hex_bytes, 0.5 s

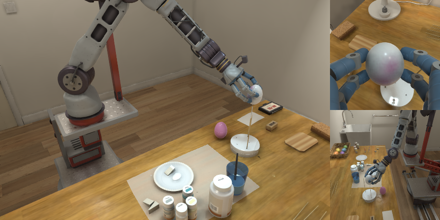R 331 455 872, 69 60 -41, -50 -2 -87, 42, tips 19 -29 146, 18 29 146, -18 30 146, -18 -31 146. Base. Camera 1460, -2 51 86, 100 5 0

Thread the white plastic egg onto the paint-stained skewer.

7D27FF823800800800C7F80080080080080080080080D800800800800800800800
